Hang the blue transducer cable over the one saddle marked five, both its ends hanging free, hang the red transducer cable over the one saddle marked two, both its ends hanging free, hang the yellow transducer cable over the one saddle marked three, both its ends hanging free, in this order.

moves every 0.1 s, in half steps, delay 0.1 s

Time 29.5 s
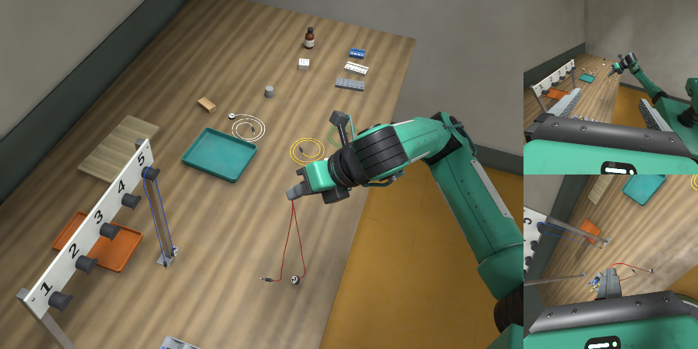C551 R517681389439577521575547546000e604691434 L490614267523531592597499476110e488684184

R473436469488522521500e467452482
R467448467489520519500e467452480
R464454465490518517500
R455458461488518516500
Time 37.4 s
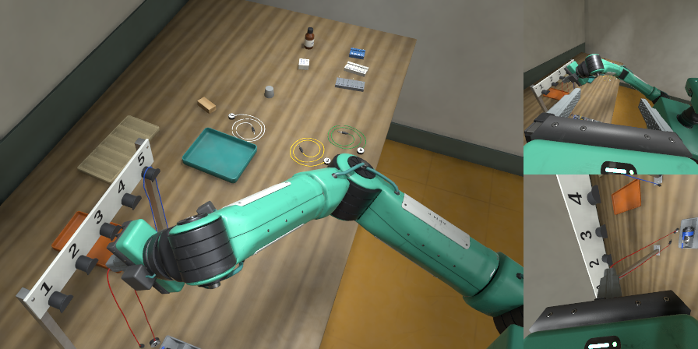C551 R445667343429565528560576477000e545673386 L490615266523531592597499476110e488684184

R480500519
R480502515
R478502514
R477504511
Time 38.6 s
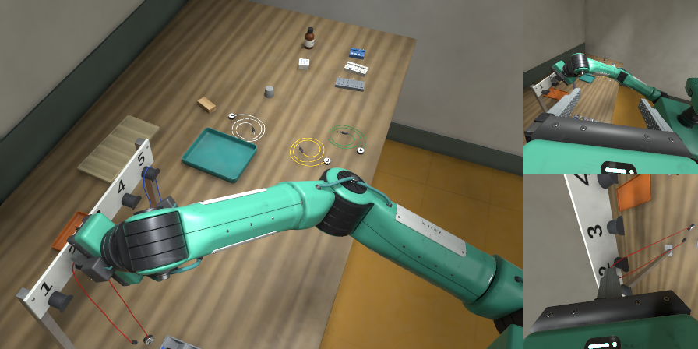C551 R430670346430566528561575476000e540674378 L489615266523531592597499476110e488684184

R498508486495500491500
R499508488495500491500
R500506491497500492500
R502506496497500492500
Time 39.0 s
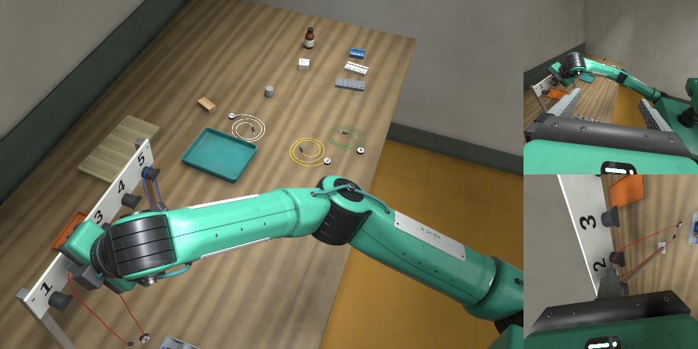C551 R429672343434571525566570474000e538673373 L489615266523531592597499476110e488684184

R504506497497500492500
hold
hold
R504498502
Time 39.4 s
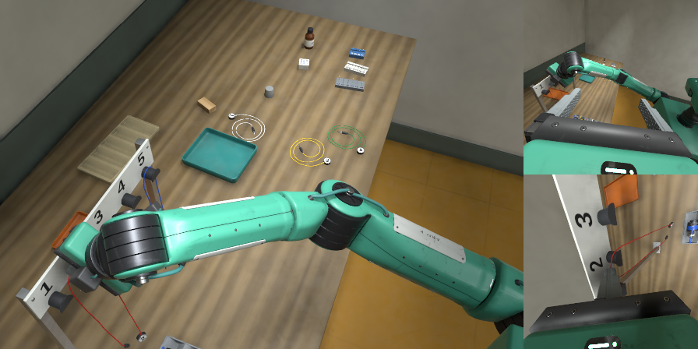C551 R429674343438574524569567473000e537673371 L489615266523531592597499476110e488684184

hold
hold
hold
hold
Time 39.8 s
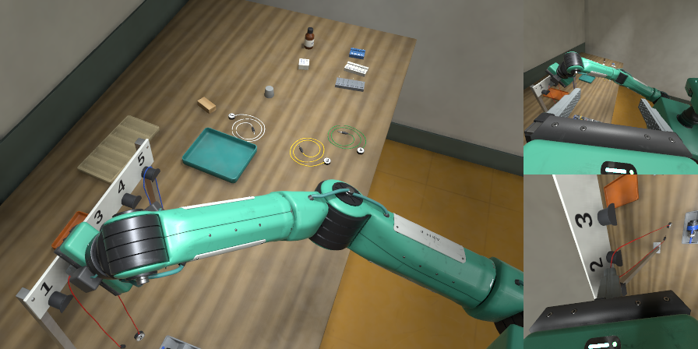C551 R429674343438574524569567473000e537673371 L489615266523531592597499476110e488684184

hold
hold
R504498502500500500510
R504498502500500500509
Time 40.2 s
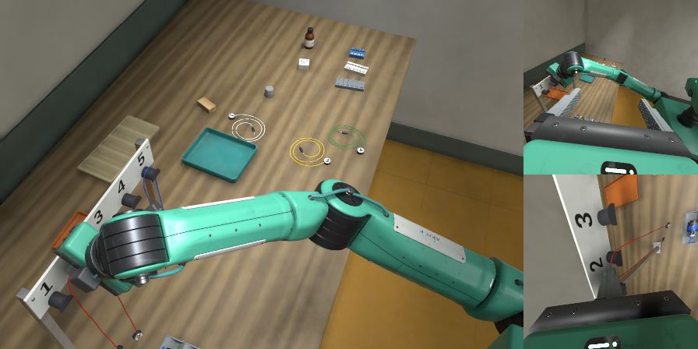C551 R429674343438574524569567473000e537673371 L489615266523531592597499476110e488684184

hold
hold
hold
hold
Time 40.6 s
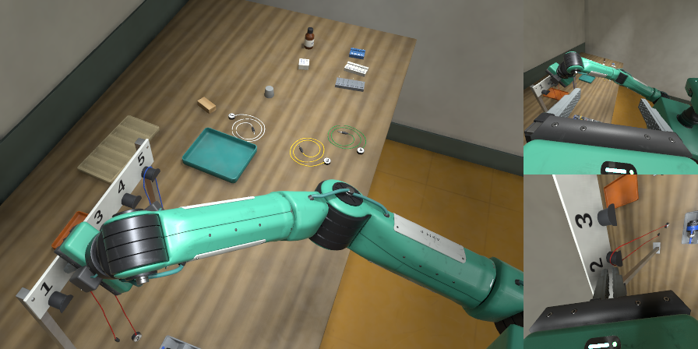C551 R429674343438574525569567473008e537673371 L489615266523531592597499476110e488684184

hold
hold
hold
hold
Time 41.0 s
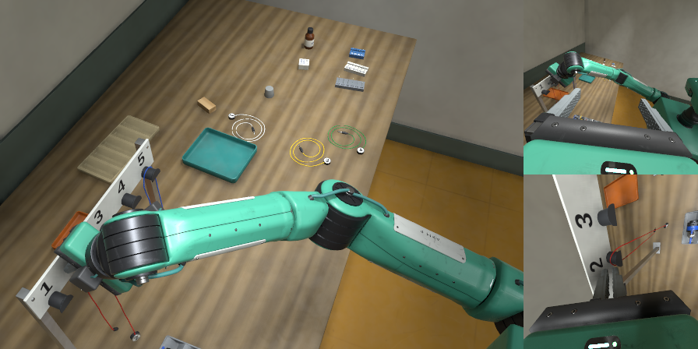C551 R429674343438574525569567473008e537673371 L489615266523531592597499476110e488684184

hold
hold
hold
hold
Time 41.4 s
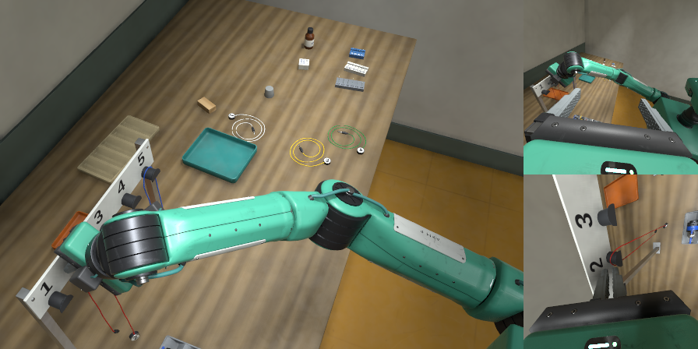C551 R429674343438574525569567473008e537673371 L489615266523531592597499476110e488684184

hold
hold
hold
hold
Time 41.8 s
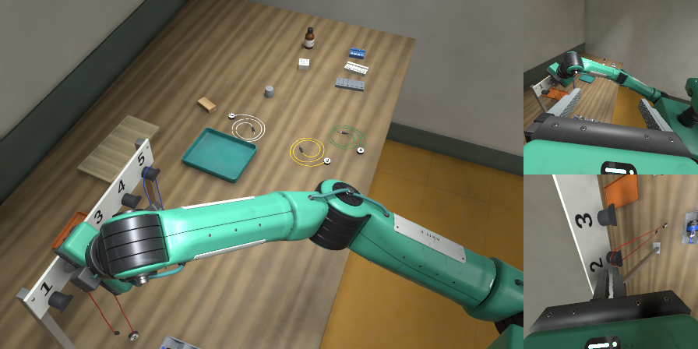C551 R429674343438574525569567473008e537673371 L489615266523531592597499476110e488684184

hold
hold
hold
hold
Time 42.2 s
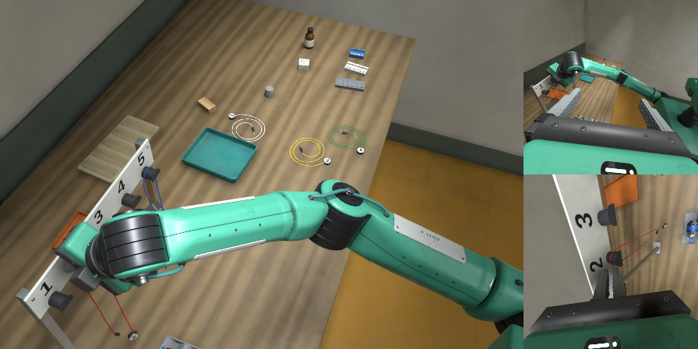C551 R429674343438574525569567473008e537673371 L489615266523531592597499476110e488684184

hold
hold
hold
hold
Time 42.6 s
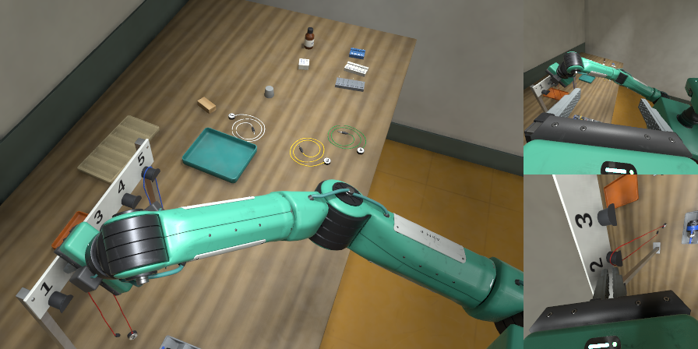C551 R429674343438574525569567473008e537673371 L489615266523531592597499476110e488684184

hold
hold
hold
hold
R515488496
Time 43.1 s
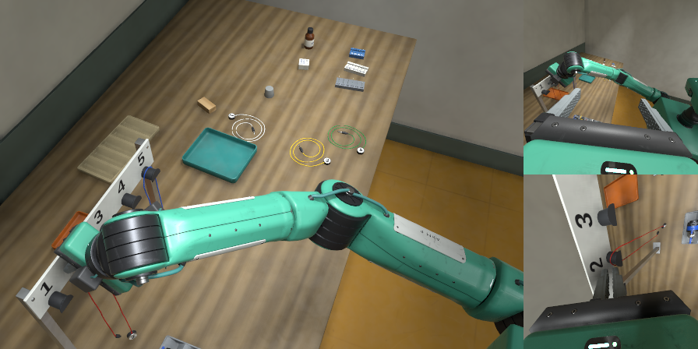C551 R429674343438574525569567473008e537673371 L489615266523531592597499476110e488684184

R531476491
R552468483
R570466483
R585476494498502499500
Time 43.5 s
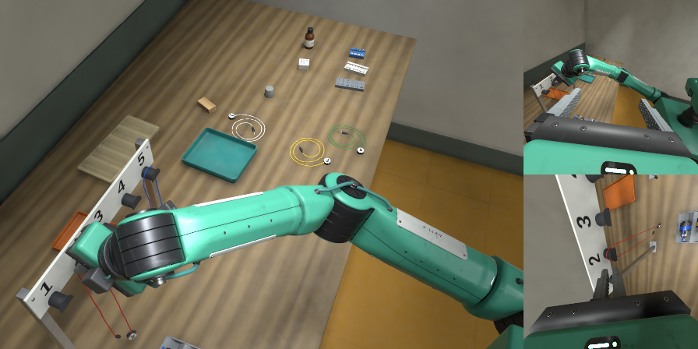C551 R436669340437574525569567473008e539671373 L489615266523531592597499476110e488684184

R593492514497506496500
R587514546495510496500
R574530573494512495500
R564540588493512492500
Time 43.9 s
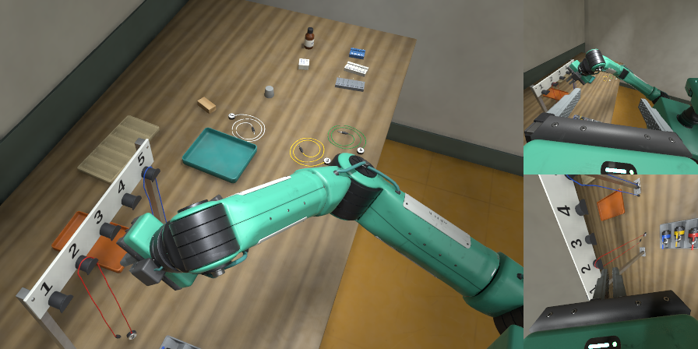C551 R454669345439575526568566469008e545672386 L490615266523531592597499476110e488684184

R563542590493514492500
R564542588493514492500
R562540587495514493500
R562540587495514493500
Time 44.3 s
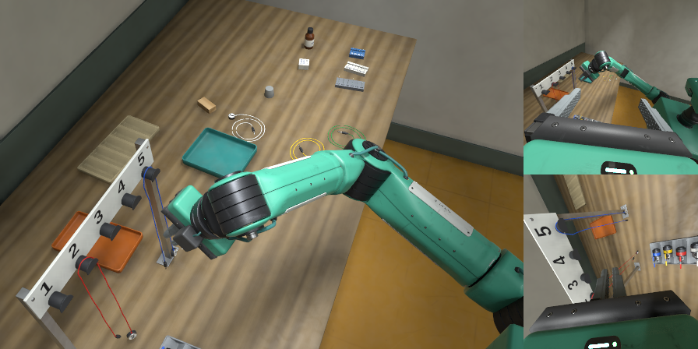C551 R467678363446579527568561459008e554680402 L489615266523531592597499476110e488684184

R562542587493514492500
R562542587493514492500
R562540587495514493500
R561538585495512493500
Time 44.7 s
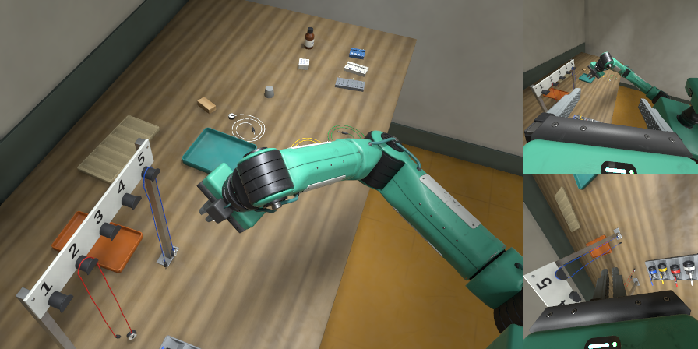C551 R479687382452583529566555449008e566688416 L489615266523531592597499476110e488684184

R563540586495512493500e572530550
R561540585495514493500e571524543
R561540585494514495500e570524538
R561540585494514495500
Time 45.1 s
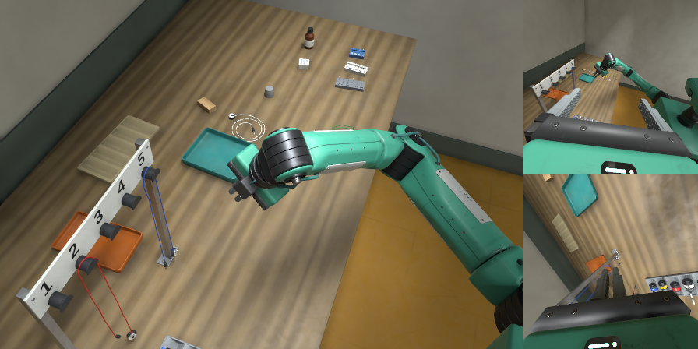C551 R491695398458586529564551442008e582694426 L490615266523531592597499476110e488684184

R561538585495514493500
R562540583493514492500
R560538582492514494500
R561540585494514495500
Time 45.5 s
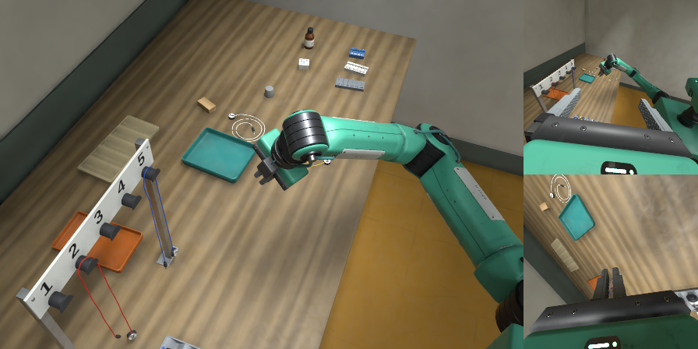C551 R505705418466590528559544432008e598699433 L490615266523531592597499476110e488684184

R561538585495512493500
R560538582495512493500
R560538582495514493500
R560538582494514495500
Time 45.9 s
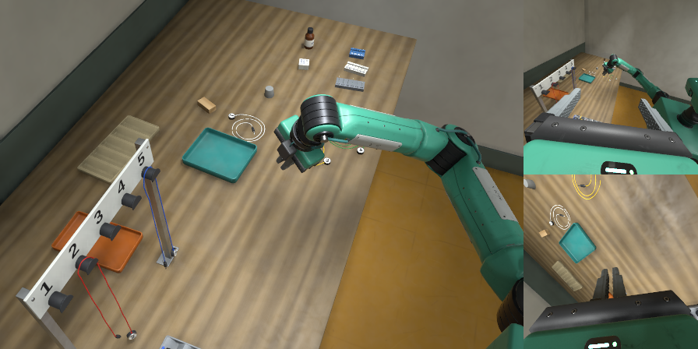C551 R518714436473592527554538425008e614703437 L490615267523531592597499476110e488684184

R560538584494514495500e564504504
R562538583496514494500e559500502
R560538582496512494500
R560538582494512495500
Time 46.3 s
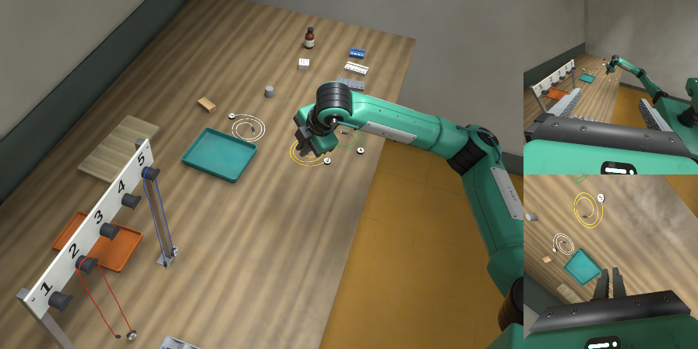C551 R531722454479594525548532418008e628704438 L490615267523531592597499476110e488684184

R558540583494514495500
R557542580493514492500
R551550578491512491500
R538564569486508491500
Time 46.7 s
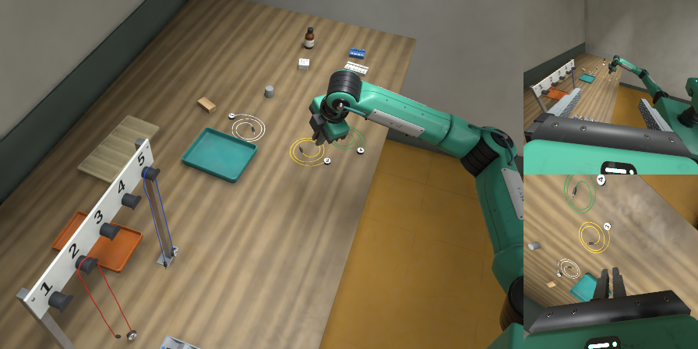C551 R543732472486597521541525412008e637705437 L490615267523531592597499476110e488684184

R521578559481506489500
R503586544480504486500
R492582530479502488500
R490564517483500490500
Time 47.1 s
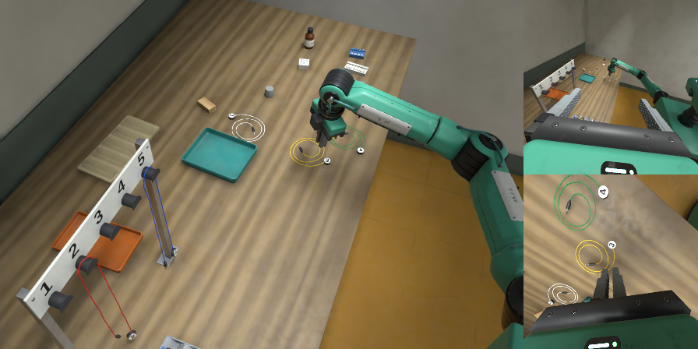C551 R547747483494599510539511408008e633708437 L490615267523531592597499476110e488684184

R493540510488500492500
R496518503
hold
hold
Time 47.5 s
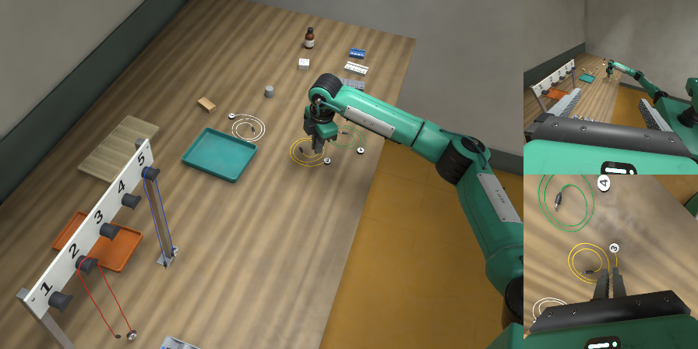C551 R545757486500600500539500408008e625712437 L490615267523531592597499476110e488684184

hold
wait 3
R502496496
R500496496
hold
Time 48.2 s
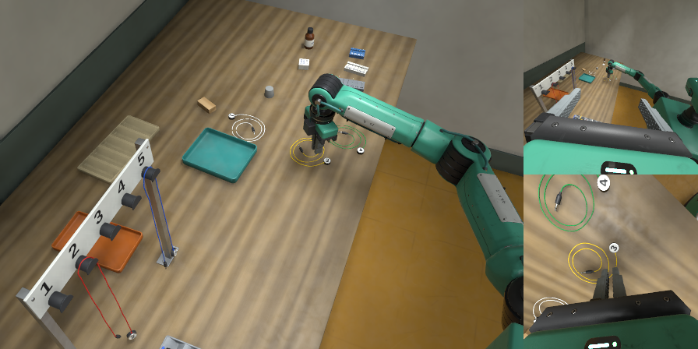C551 R545757486500600500539500408008e625712437 L490615267523531592597499476110e488684184

hold
hold
R500510500500504500500
R497526501500508500500
R496540503500510500500
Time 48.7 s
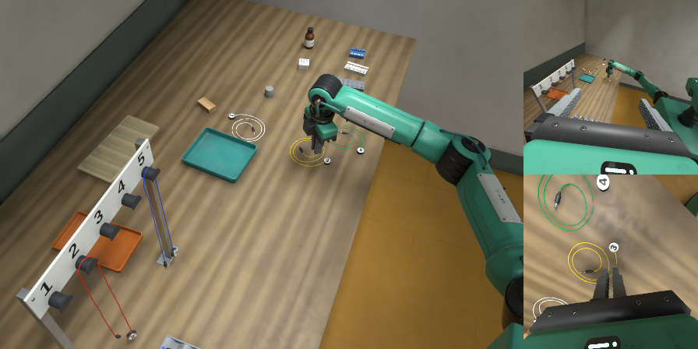C551 R545758486500600500538500407008e625712437 L490615267523531592597499476110e488684184

R496542503499510502500
R497536501499508502500
R500526500500504500500
R501518498
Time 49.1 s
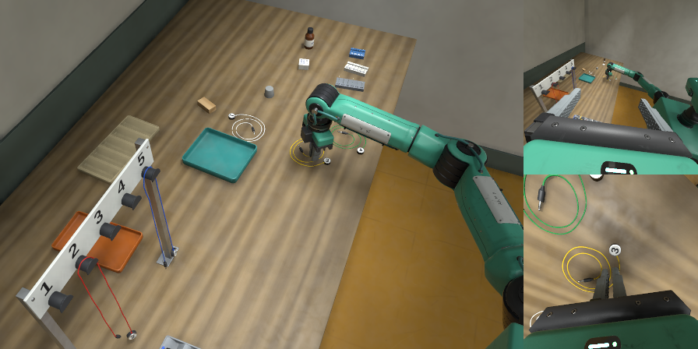C551 R544767487500600500532500405008e624715437 L490615267523531592597499476110e488684184

R501514498e496498500
R501508498
hold
hold
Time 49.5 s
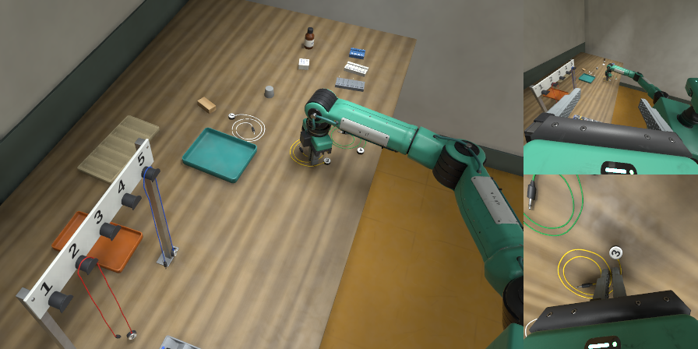C551 R544771487500600500531500405008e623715437 L490615267523531592597499476110e488684184

hold
R501500498
R501502498
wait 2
R501500498500500500492
hold
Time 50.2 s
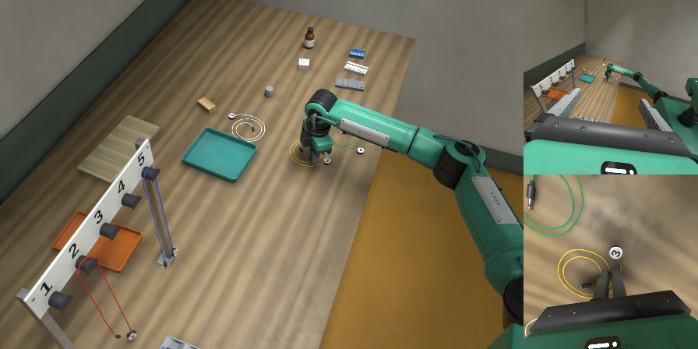C551 R544771487500600500531500405004e623715437 L490615267523531592597499476110e488684184

hold
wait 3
R501492498
R501480498
R505464498501496503500
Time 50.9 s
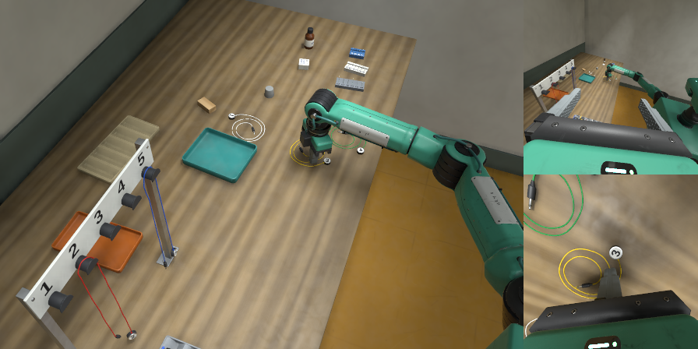C551 R544770487500600500531500405000e623715437 L490615267523531592597499476110e488684184

R513454500505492504500
R519450502505488507500
R521450503507486508500
R522442504507486508500
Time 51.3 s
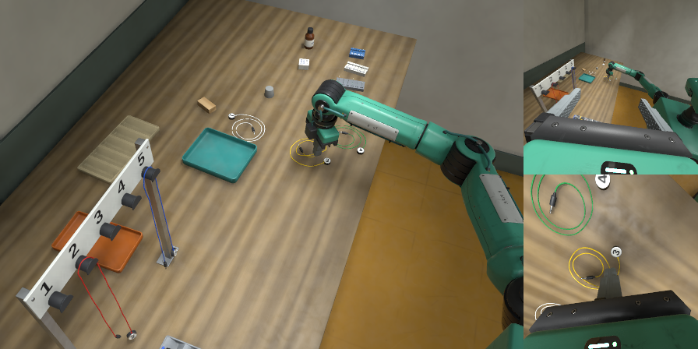C551 R546761487496600503537504407000e628712437 L490614267523531592597499476110e488684184

R525430503507484508500
R529418505510478511500
R535410506513474515500
R539408507512472517500
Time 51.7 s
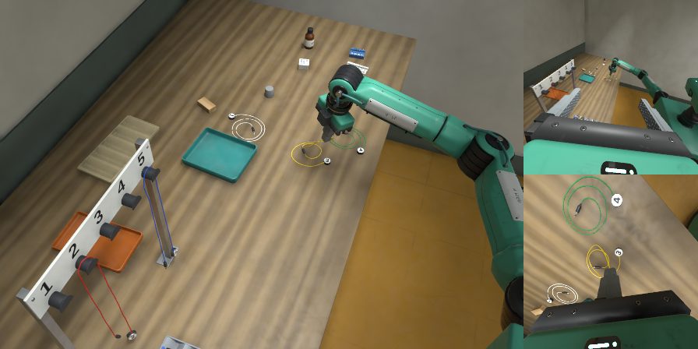C551 R552746489488599508549513414000e637708437 L490615267523531592597499476110e488684184

R539410506515470516500
R535408506516470517500
R533404505516470519500
R530400503516472519500
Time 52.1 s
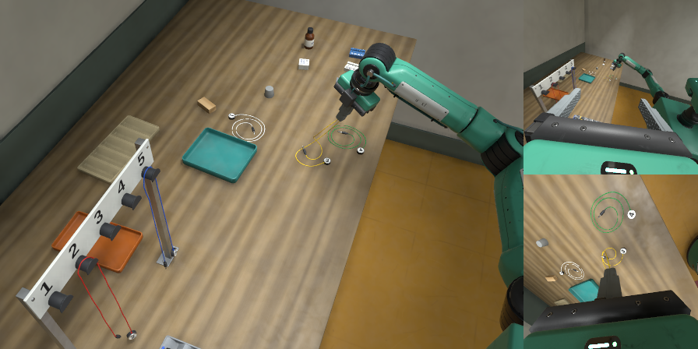C551 R559727490473595515564529429000e649703435 L490615267523531592597499476110e488684184

R524398500517474519500
R517396497517476519500
R511396496517478519500
R503392495517480519500
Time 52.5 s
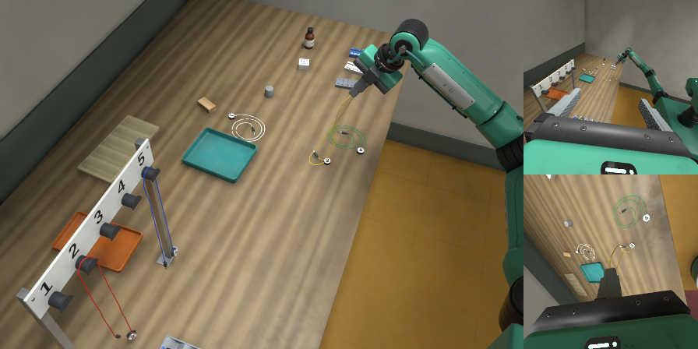C551 R564705491457588520571546446000e656700434 L490614267523531592597499476110e488684184

R495390491518482522500
R486392482516484521500
R478398472517486519500
R465414461515488516500e474488503
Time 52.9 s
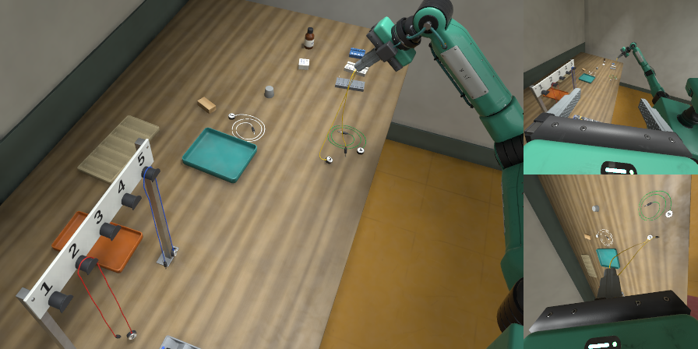C551 R562683489442578523569562462000e654699434 L490615267523531592597499476110e488684184

R458428453511492514500e472488507
R453438449509494513500
R449446445510494511500
R444454436508496511500
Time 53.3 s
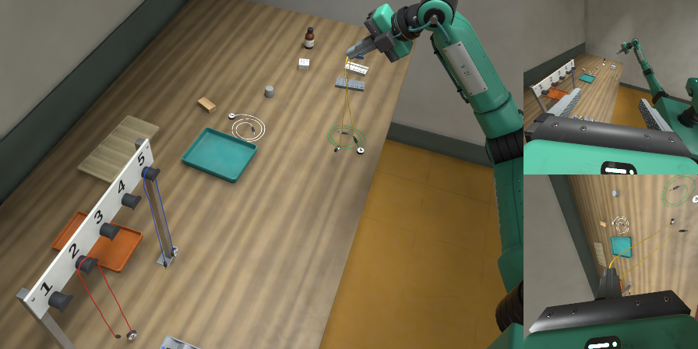C551 R552668479433570526564572472000e648697435 L490615267523531592597499476110e488684184

R440464427505498509500
R435480418503498504500
R431492414
R430500411
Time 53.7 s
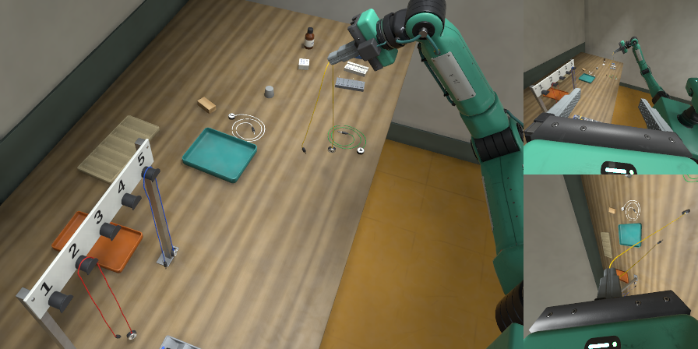C551 R539662463430566527561575476000e640696437 L490615267523531592597499476110e488684184

R431502412
R431502412e445488500
R431502412e441486498
R432500410e427492496
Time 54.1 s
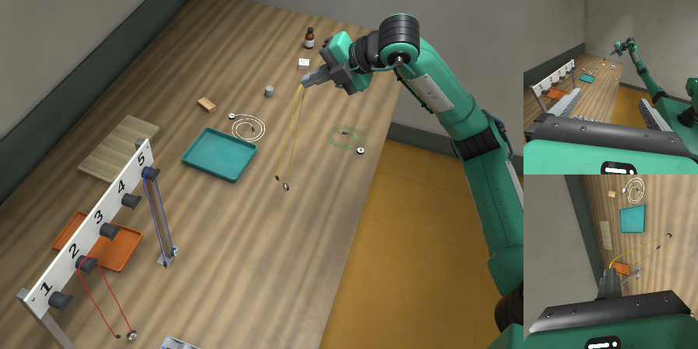C551 R523663445430566527561575476000e628694437 L490615267523531592597499476110e488684184

R431502412e419492492
R431502412e423490490
R431502412
R431500412
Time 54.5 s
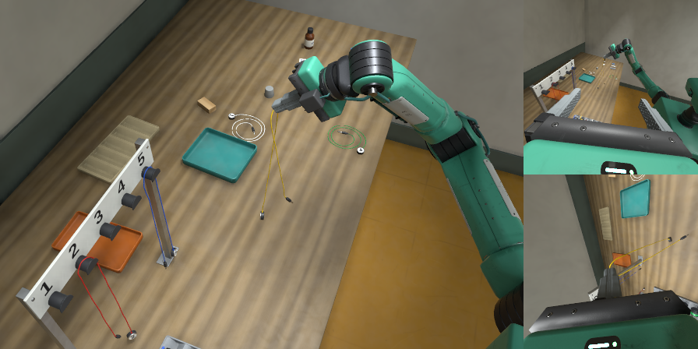C551 R508663426430566527561575476000e612692436 L490615267523531592597499476110e488684184

R431502412
R431502412499500502500
R431502412
R433502413
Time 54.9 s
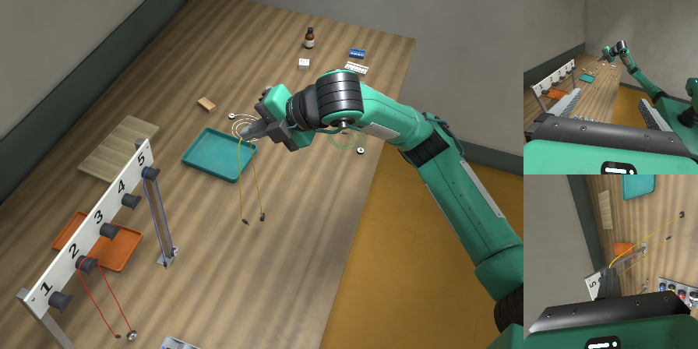C551 R493664408429565527561576476000e594689431 L490615267523531592597499476110e488684184

R433502413
R431502412
R431502412
R433502413e427478445
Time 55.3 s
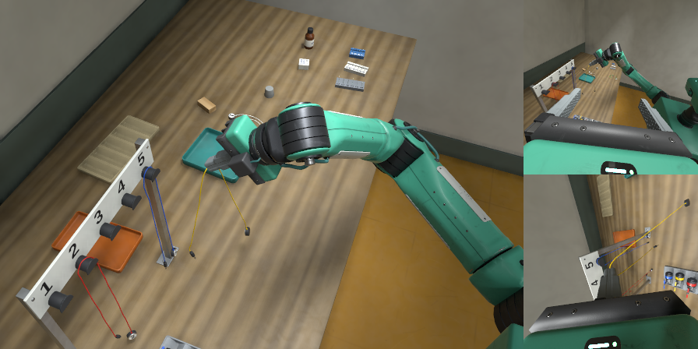C551 R478665389429565527561576476000e577686423 L490615266523531592597499476110e488684184

R436500416
R442500426
R450502434
R456500444
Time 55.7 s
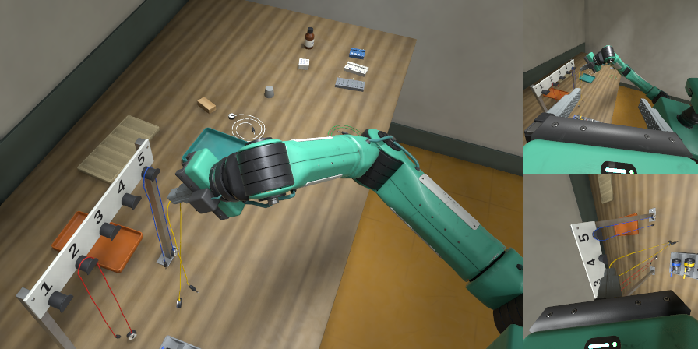C551 R464666372429565528561576477000e562681411 L489615266523531592597499476110e488684184

R463500451
R469500458
R473500463
R480498473
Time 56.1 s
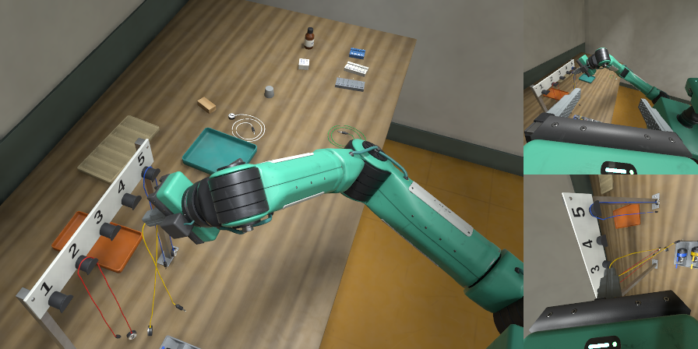C551 R456666362429565528561576477000e554679402 L489615266523531592597499476110e488684184

R486498482
R495498491
hold
hold
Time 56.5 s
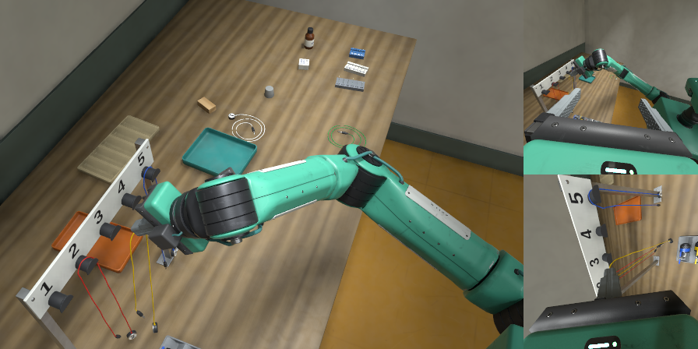C551 R453666358429565528561576477000e551679398 L489615266523531592597499476110e488684184

hold
hold
hold
hold
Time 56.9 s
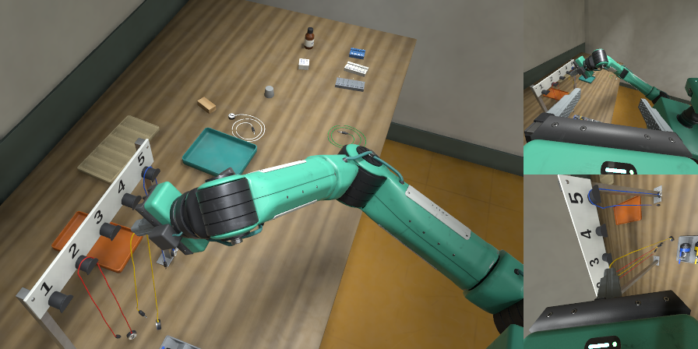C551 R453666358429565527561576477000e551679398 L489615266523531592597499476110e488684184

R505500504
hold
R505498504498500499500
hold
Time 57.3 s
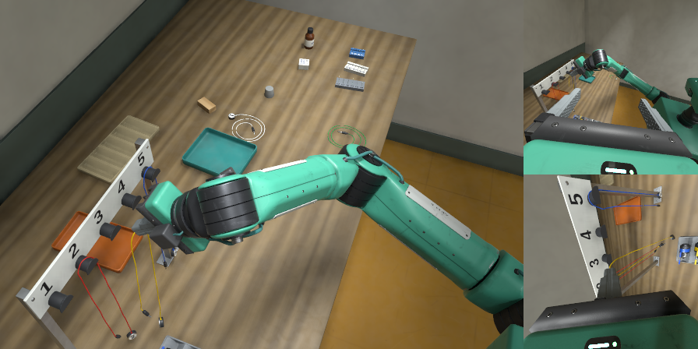C551 R453667358429565527561576477000e551679398 L489615266523531592597499476110e488684184

R504498502500500500500
hold
hold
hold
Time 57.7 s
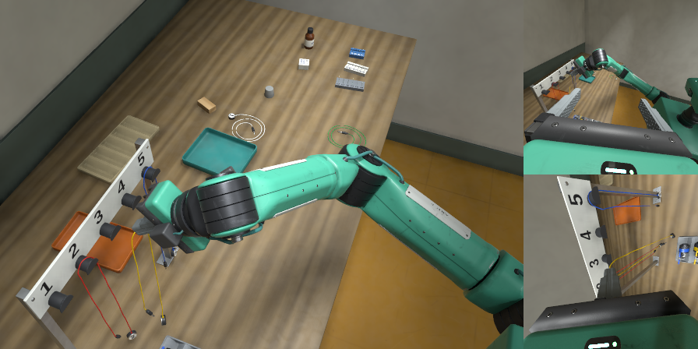C551 R453667358429565527561576476000e551679398 L489615266523531592597499476110e488684184

hold
hold
hold
hold
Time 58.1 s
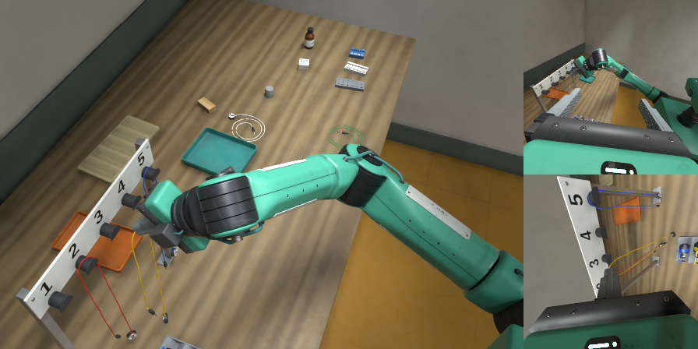C551 R453667359429565527561576476000e551679398 L489615266523531592597499476110e488684184

hold
hold
hold
hold
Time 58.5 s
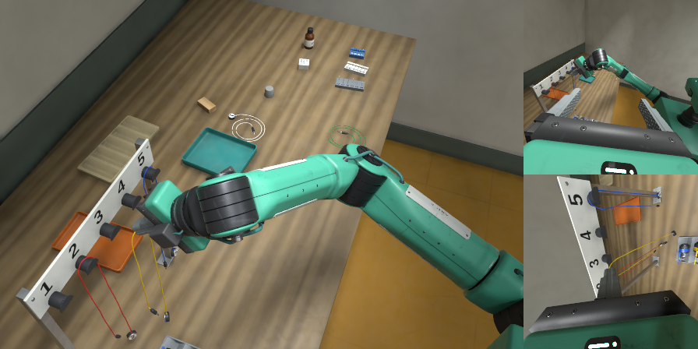C551 R453667359429565527561576476000e551679398 L489615266523531592597499476110e488684184

hold
hold
hold
hold
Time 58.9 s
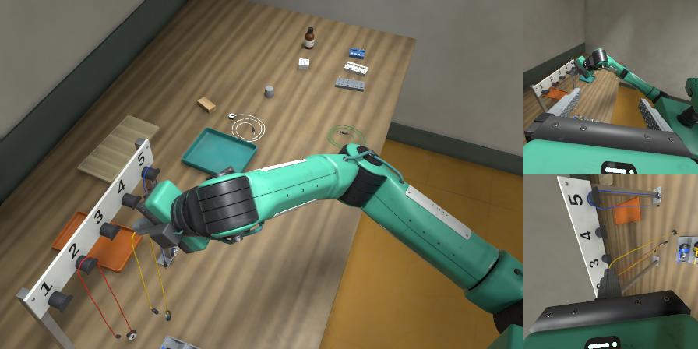C551 R453667359429565527561576476000e551679398 L489615266523531592597499476110e488684184

hold
hold
hold
hold
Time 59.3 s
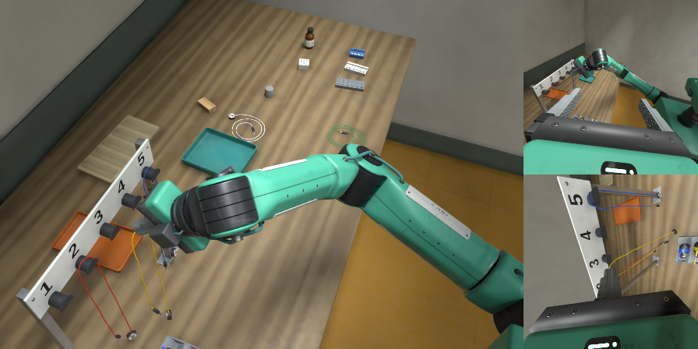C551 R453667359429565527561576476000e551679398 L489615266523531592597499476110e488684184

hold
hold
hold
hold
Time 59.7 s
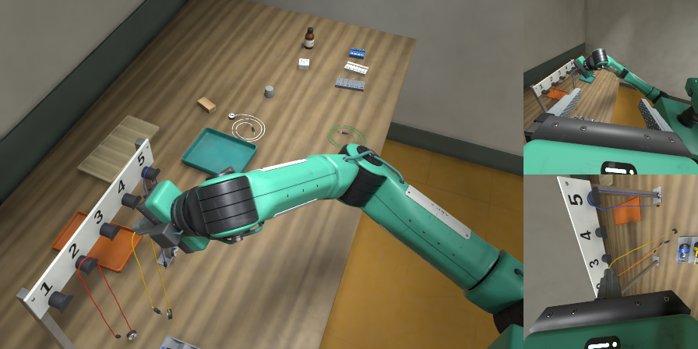C551 R453667359429565527561576476000e551679398 L489615266523531592597499476110e488684184

hold
hold
hold
hold
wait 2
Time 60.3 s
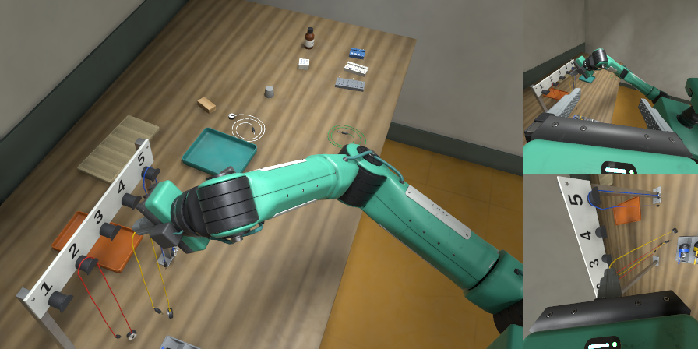C551 R453667359429565527561576476000e551679398 L489615266523531592597499476110e488684184

hold
hold
hold
hold
